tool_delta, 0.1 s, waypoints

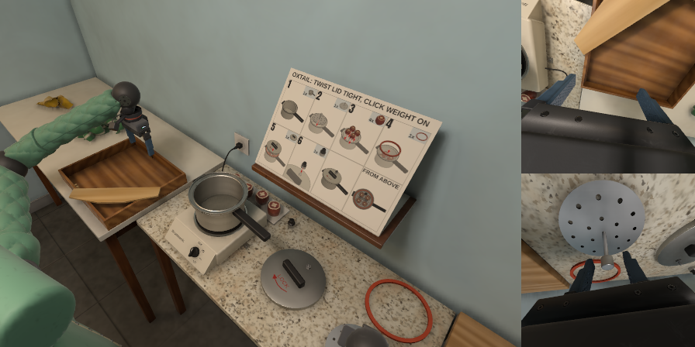R 273 855 309, 24 88 41, -87 0 50, 51. L -441 694 939, 0 100 0, -76 0 64, 110. Camera 1716, 1 66 75, 100 -1 0

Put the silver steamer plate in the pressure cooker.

R503499504 L500500500
